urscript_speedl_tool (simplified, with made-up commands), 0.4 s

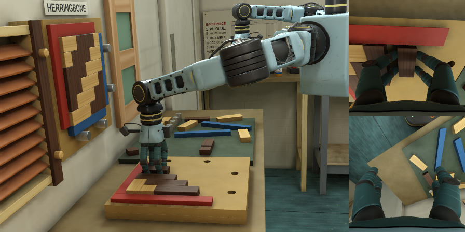R 275 214 1661, 0 100 0, -64 0 -76, 112, tips 19 -66 131, 19 66 131, -19 66 131, -19 -66 131. L -80 407 1036, 1 100 0, 18 0 98, 31, tips 18 24 131, 19 -23 131, -19 -24 131, -19 23 131. Base. Camera 462, -2 24 97, 100 7 0

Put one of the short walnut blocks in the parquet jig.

right: speedl(in_tool([0.001, 0.000, 0.000, 0.00, 0.00, 0.00]), a=5)
right: rq_move(0)
right: set_thumb([0.000, 0.000, 0.000])
right: set_index([0.000, 0.000, 0.000])
right: set_middle([0.000, 0.000, 0.000])
right: set_ring([0.000, 0.000, 0.000])
left: speedl(in_tool([0.000, 0.000, -0.001, 0.01, 0.00, 0.00]), a=5)
left: rq_move(173)
left: set_thumb([0.000, 0.025, 0.004])
left: set_index([0.000, -0.038, 0.009])
left: set_middle([0.000, -0.035, 0.007])
left: set_ring([0.000, 0.037, 0.009])
set_base([0.000, 0.000, 0.000])
